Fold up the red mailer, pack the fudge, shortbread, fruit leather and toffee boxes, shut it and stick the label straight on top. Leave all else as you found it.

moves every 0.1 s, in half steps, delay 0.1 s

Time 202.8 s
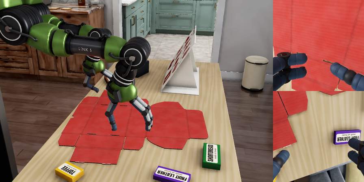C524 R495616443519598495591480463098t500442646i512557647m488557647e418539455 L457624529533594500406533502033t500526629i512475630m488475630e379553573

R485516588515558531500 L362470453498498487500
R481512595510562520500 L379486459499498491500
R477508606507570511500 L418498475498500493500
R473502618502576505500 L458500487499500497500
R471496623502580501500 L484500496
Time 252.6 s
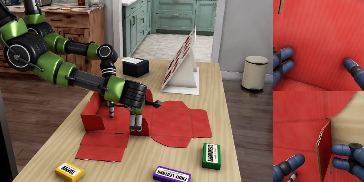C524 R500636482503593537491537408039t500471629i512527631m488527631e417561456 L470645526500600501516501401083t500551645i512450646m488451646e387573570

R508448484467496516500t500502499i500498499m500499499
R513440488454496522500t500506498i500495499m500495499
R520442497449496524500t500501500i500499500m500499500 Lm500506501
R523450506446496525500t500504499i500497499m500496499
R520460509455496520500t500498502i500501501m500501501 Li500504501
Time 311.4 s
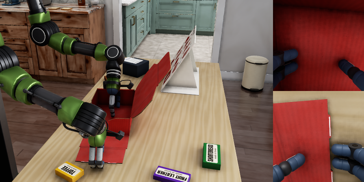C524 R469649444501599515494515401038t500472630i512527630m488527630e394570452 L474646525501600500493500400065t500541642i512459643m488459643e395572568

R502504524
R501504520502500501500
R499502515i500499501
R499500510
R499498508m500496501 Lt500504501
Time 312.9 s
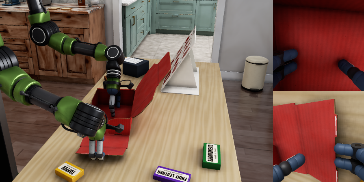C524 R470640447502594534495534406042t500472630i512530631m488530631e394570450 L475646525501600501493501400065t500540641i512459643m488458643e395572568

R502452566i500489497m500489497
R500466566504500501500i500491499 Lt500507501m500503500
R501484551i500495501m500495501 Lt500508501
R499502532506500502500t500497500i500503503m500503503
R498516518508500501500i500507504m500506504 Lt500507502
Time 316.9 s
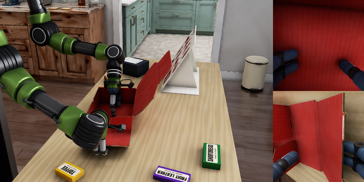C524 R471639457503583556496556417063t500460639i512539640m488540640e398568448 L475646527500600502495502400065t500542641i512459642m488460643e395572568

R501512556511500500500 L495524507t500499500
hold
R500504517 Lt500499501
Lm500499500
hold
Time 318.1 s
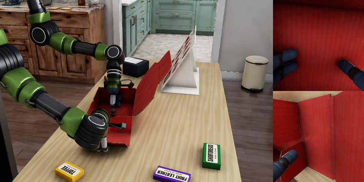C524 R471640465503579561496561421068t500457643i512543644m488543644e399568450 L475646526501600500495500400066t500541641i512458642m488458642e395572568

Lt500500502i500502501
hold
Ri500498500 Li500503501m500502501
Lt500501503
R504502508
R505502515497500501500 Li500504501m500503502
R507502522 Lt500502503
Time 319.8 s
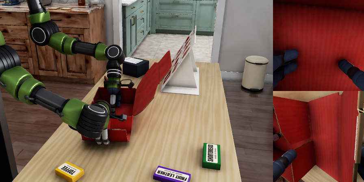C524 R471634470503581559496559419076t500454645i512547647m488547647e395570453 L475646527500600500495500400065t500541642i512460643m488458643e396572568

R505444534506500500500t500498500i500495501m500495501 Lm500505500
R506444543507500498500 Li500503500
R507446551507500498500 Lt500504501
R507460545506500500500m500496500 Lt500504501i500502500
R506476530i500497500
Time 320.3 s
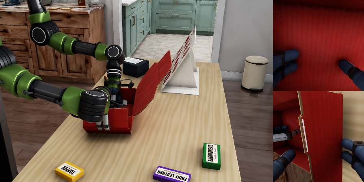C524 R472624476504579561496561421076t500453645i512545648m488545648e391571455 L475646527500600500495500400065t500542641i512461642m488459642e396572568

Rm500498499 Lt500504502i500501501
Ri500499499 Li500500501
Ri500500499m500499499 Lt500503502m500504501
Rm500500499 Li500499501
hold
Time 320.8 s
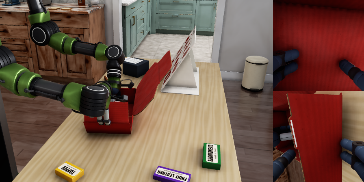C524 R472622479503578562496562422075t500453645i512545647m488545647e390571456 L475646527500600500495500400065t500542641i512461642m488459642e396572568

Ri500501500 Li500498501
Rm500500501
R505504498 Li500497501
hold
Rm500499500 Lt500503502m500504501
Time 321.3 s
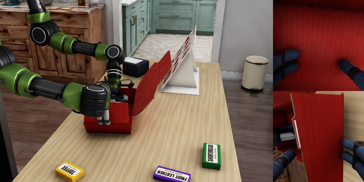C524 R472622478503578562496563422077t500453645i512546647m488546647e390571456 L475646527500600500495501400065t500542641i512461642m488459642e396572568

Rm500500499 Lt500504502i500496501
Lt500504503
hold
Li500496501
R504498508t500499500 Li500496501m500505501
R506488525i500500499m500500501 Li500495501
R507480545
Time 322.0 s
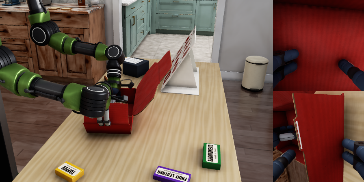C524 R472622479503578562495562422078t500452645i512547647m488547646e390571457 L475646527500600500495500400065t500541642i512460642m488458642e396572568

R508478560i500499500 Lt500505502m500506501
R507484570498498499500 Li500495501
R507492575496498501500m500498500 Lt500506502
R507498570496500501500
R506502549m500498500 Li500494501m500506501
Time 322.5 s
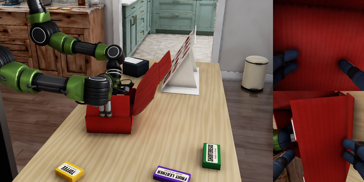C524 R473618491503579561496561421079t500452645i512548646m488548647e388572460 L475646527500600500495500400065t500541642i512460643m488459643e396572568

R504502536498500499500t500502500m500496500
R505500540497500501500t500507500i500489501m500489501
R506500549497500501500
R506512555497498501500 Lt500508501i500496500m500508500
R504524554500498500500m500482502
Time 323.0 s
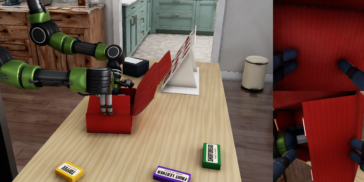C524 R473617495503583556495556417088t500457645i512561645m488562645e386572461 L475646526500600501495501400065t500540642i512458643m488458643e396572568

R503528546 Li500497500
Lt500509502i500498500m500509500
Rt500501500i500474504m500475504
R503514514t500502500m500473504 Lt500509502
R502492484t500503500i500492501 Lt500509502i500498500
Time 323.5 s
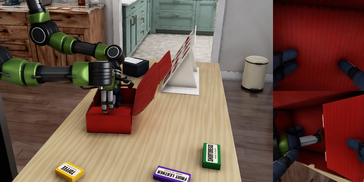C524 R474618501503586551495551414083t500459645i512546646m488571641e387572462 L475646527501600501495501400066t500542641i512458642m488459642e396572568

R503468444t500504500i500494500m500480502 Li500498501
R507456403t500506499i500493500m500489501
R510466376t500507497i500493499m500492500 Lt500505502m500505501
R512484364502500501500t500506497m500494500 Lm500504501
R514498359t500505497i500496499m500495499
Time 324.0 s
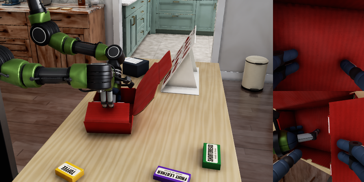C524 R474613488503583556496556417053t500467644i512536646m488537646e389572459 L475646527500600500495500400066t500544641i512459642m488461642e396572568

R509510357t500504498i500496499m500496500 Lt500505502m500504501
R504520357497502501500t500503498i500496498m500496499 Lt500505503
R497530359496508499500t500489498i500506495m500505495 L494536500i500498501m500504501
R495544371496512499500t500495500i500504500m500503500 Lm500504501
R496568399496508499500t500490499i500509499m500509499 Lt500505502i500499501m500504501
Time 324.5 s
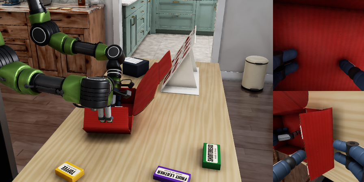C524 R475615460505583556495556417051t500466640i512534643m488534644e395569450 L475646527500600500495500400066t500542642i512458643m488460643e396572568

R499580432497500501500i500504498m500505498
R501564462m500502496 Li500500501
Rm500500497
Rt500499500 Li500501501
hold
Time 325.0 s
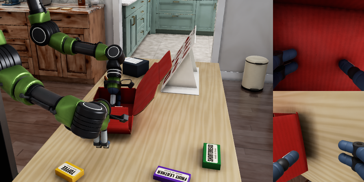C524 R474626448505583555494555417063t500460640i512540641m488539641e399567445 L475646527500600500495500400066t500542642i512457643m488459643e395572568

Li500502500
hold
R504504512502498501500 Lm500504500
R508506543506496502500 Lt500506501i500502500
R510504578510494501500 Li500503500
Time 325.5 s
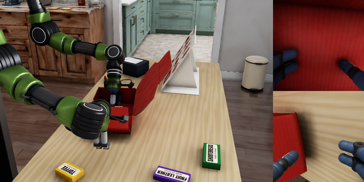C524 R474626450505583555494556417063t500459640i512540641m488539641e400567446 L475646527500600500495500400066t500542642i512458642m488460642e396572568

R510502603515494501500
R508498613519496500500 Lm500503501
R509500616519498500500 Li500503501
R508506615t500499502i500501502m500501502 Lt500505502
R508514609503500499500t500498502 Li500504501
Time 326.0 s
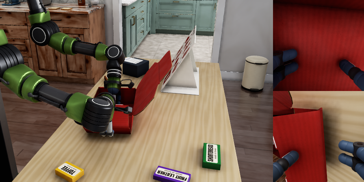C524 R476626469503577563496563423063t500459640i512540641m488540641e398568451 L475646527500600500495500400066t500543641i512458642m488460642e396572568

R507522600489500500500m500501501
R505526582474500501500
R505526563461500501500t500501500i500499500m500499500 Lm500502501
R505528546457500502500t500505500i500496500m500497500 Li500505501
R504528531455500501500t500510498i500493499m500493499
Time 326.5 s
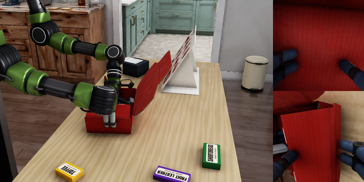C524 R476631487502587550496550413064t500459642i512540643m488540642e393571459 L475646527501600501495501400066t500542641i512458642m488460642e396572568

R503530520454500503500t500518496i500487498m500487498
R502530511457500502500t500517496i500487498m500487498
R504532506465500502500t500508497i500493498m500493498 Lt500505503i500506501
R504532501474500501500t500499499i500496498
R502536501483500500500t500497499
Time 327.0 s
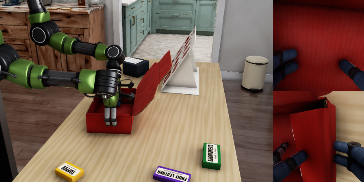C524 R477636489501597524496524403040t500473638i512530640m488530640e391571462 L475646527501600501495501400066t500542642i512458643m488459643e396572568

R503538499487500500500t500498499i500497498m500497498 Lt500505502i500507500m500502501
R501534496491500501500t500502498
R501530496t500503498i500497498
R502524494t500504498i500497498m500497498 Li500506500m500501501
R502522494t500503498i500497498m500497498
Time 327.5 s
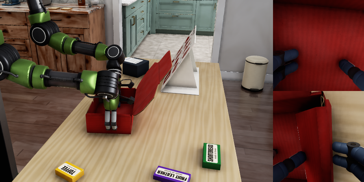C524 R476641488501598518496518402037t500474635i512528637m488528638e392571463 L475646527500600500495500400065t500542642i512460643m488460643e396572568

R503520492t500503498i500497498m500497498
R503518492500500500500t500503498i500497498m500497498
R503516491t500511489i500489490m500489490 Li500503500
R503514491497500501500i500489491m500489490 Li500502500
R503512491496500501500t500517490i500483492m500483491
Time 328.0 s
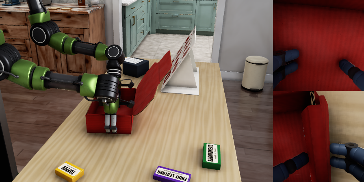C524 R476644487501598518496518402025t500480629i512522632m488522632e392571462 L475646527500600500495500400064t500542642i512461643m488460643e396572568

R503506492496500501500t500512496 Li500501500m500501500
R503504492494500500500 Lt500505501
R502506494493500502500i500489496m500489496 Li500501500
R503508492491500501500t500509497i500488495m500488495 Li500501500m500501501
R503508492491500501500t500510496i500488494 Li500500501
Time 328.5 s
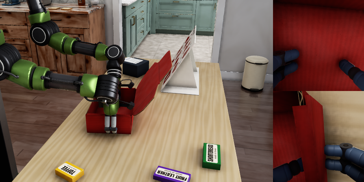C524 R476645485500599513495513401011t500487626i512515630m488515630e393571463 L475646527501600500495500400065t500542641i512461642m488460642e396572568

R503508492i500488494m500488494 Li500499501
hold
Li500498501
Lt500504502i500497501m500500502
hold
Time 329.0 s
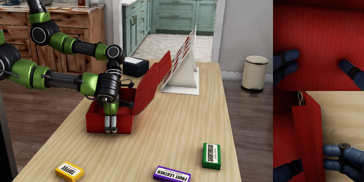C524 R476646485501600510495510401006t500489625i512513630m488512629e392571463 L475646527501600500495500400065t500542641i512461642m488459642e396572568

Rt500509497i500488494m500488494 Li500497501
Li500497501
Li500496501
Rt500510496i500488493m500488493 Lt500505503
hold
Lt500506503i500496501
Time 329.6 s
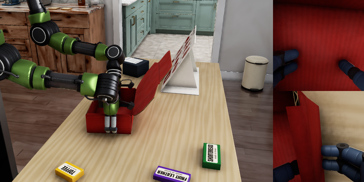C524 R476646484501600510495510401005t500489626i512511630m488511629e392571463 L475646526500600500495500400064t500541641i512460642m488458642e396572568

Li500496501
R503506499497500501500 L494534504
R502510501485500501500 L494528504t500507502i500496501
R502512501476500502500 L493518502
R502512501478500501500 L492502497504500499500m500501501
L488486492i500496500
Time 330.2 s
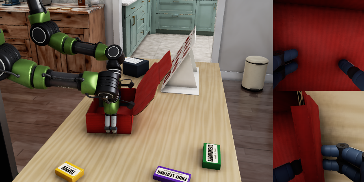C524 R476646484500600504495504400004t500490626i512511629m488511629e392571463 L475646527500600500495500400065t500542642i512459643m488459643e395572568

Rt500509498 L483472481501500496500t500506501i500499500
L483460471498502493500i500502499m500500499
L481458464493502489500t500497498i500503499
L478464460491502488500t500492494i500507494m500504494
L477470458490502488500i500506493m500504493
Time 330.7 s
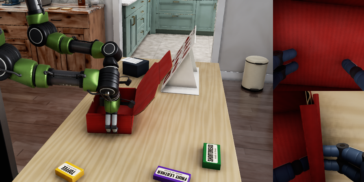C524 R477646484500600498495498400004t500490626i512511629m488511629e392571464 L472641523503600500494500400071t500547643i512458643m488460643e391573569

L476476455488502487500t500493493i500505493m500504493
L474478455486504486500t500495493i500504493m500503493
L472480454486504486500t500495493i500505494m500504494
L470482453486504486500t500495494i500505496m500504496
L470482453485502484500t500495496i500505498m500505498
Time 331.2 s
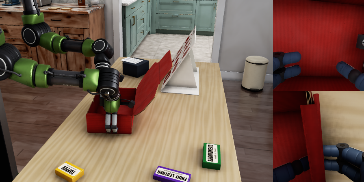C524 R477646484500600498495498400004t500491626i512511629m488511629e392571464 L468635513513599490492492401050t500535632i512468631m488468632e383574571

Rt500507498i500487492m500487492 L469482455483504483500t500495499i500505500
L469480457483504483500t500495500i500505500m500505500
L471478458483504483500t500495500i500505500m500505500
L473476456485504484500t500495500i500505500m500505500
L480474455484502486500t500495500i500505500m500505500
